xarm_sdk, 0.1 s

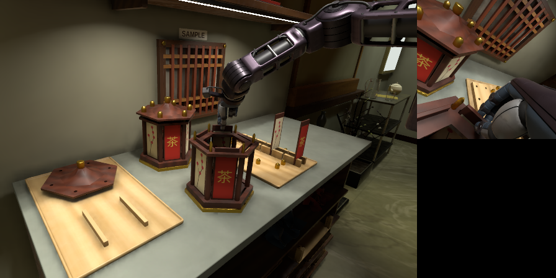R 580 34 198, 6 -4 -100, 89 -46 7, 0, tips 13 32 104, 20 45 105, 5 45 105, -9 35 47, -18 35 43. Base. Camera -11 465 446, 78 -50 -37, -52 -85 6
arm.set_servo_cartesian([579.8, 34.0, 198.4, 176.0, 0.4, 62.7])
arm.set_gripper_position(4)
arm.move_thumb(12.9, 31.9, 104.1)
arm.move_index(19.6, 45.1, 105.3)
arm.move_middle(5.3, 44.5, 105.5)
arm.move_ring(-8.7, 35.0, 47.2)
arm.move_little(-18.2, 34.6, 42.9)
base.move(0.0, 0.0, 0.0)

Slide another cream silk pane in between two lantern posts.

arm.set_servo_cartesian([580.2, 33.7, 193.7, 175.9, 0.4, 62.7])
arm.set_gripper_position(0)
arm.move_thumb(13.8, 43.9, 99.6)
arm.move_index(18.7, 38.5, 102.3)
arm.move_middle(5.0, 38.0, 101.5)
arm.move_ring(-8.4, 34.7, 47.4)
arm.move_little(-17.8, 34.6, 42.8)
base.move(0.0, -0.1, 0.0)
